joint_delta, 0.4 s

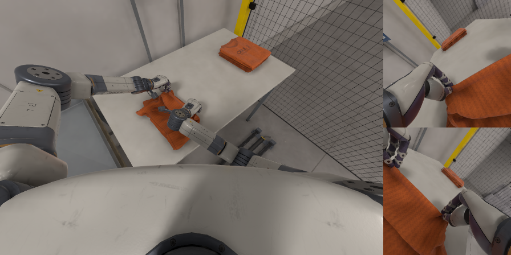R joints 23 0 -58 88 -38 -93 80, 537 -3 909, 31 -17 -93, 83 -43 36, 0, tips 14 41 124, 22 50 126, 5 51 126, -13 47 122, -28 49 109. L joints 79 32 -124 65 49 11 44, 689 147 908, 25 -24 -94, -69 63 -35, 0, tips 15 -38 124, 22 -50 126, 8 -50 126, -13 -47 121, -28 -49 110. Torso joints 825. Base. Head 0 63. Camera 113 0 1516, 45 0 -89, 0 -100 0

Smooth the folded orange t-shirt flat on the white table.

R510513538450538555510500t505535481i496478489m499489494r500500500l500501500 L497387410368503536601500t504467484i497521489m497511493l500500500 B500500500 E500499
